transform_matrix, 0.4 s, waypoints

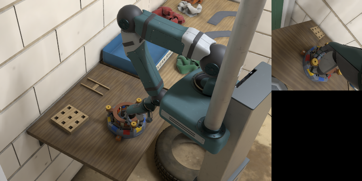R 331 94 105, -4 -2 -100, 96 28 -5, 36, tips 15 21 124, 24 72 125, 7 72 125. Base. Camera -300 812 1214, 48 -55 -68, -72 -70 5
matrix: -0.283 0.958 -0.045 0.331 0.959 0.282 -0.016 0.094 -0.003 -0.048 -0.999 0.105; gripper: 0.036; thumb: 0.015 0.021 0.124; index: 0.024 0.072 0.125; middle: 0.007 0.072 0.125
base: 0.000 0.000 0.000

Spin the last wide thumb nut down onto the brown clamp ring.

matrix: -0.283 0.958 -0.045 0.344 0.959 0.282 -0.016 0.113 -0.003 -0.048 -0.999 0.103; thumb: 0.015 0.021 0.125
